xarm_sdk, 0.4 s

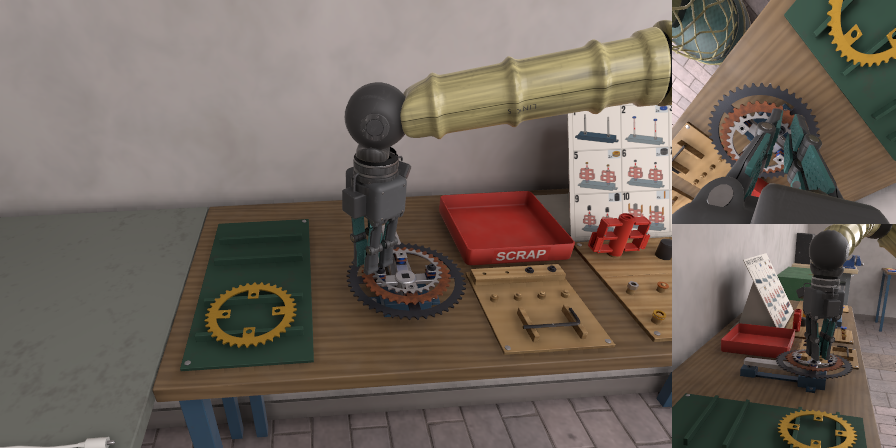R 679 30 112, 0 0 -100, 94 33 0, 15. Camera 119 229 558, 81 -20 -55, -25 -97 -2
arm.set_servo_cartesian([679.3, 29.8, 111.7, -180.0, 0.0, 109.3])
arm.set_gripper_position(112)

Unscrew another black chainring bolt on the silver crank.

arm.set_servo_cartesian([679.5, 29.3, 94.5, -180.1, -0.1, 109.4])
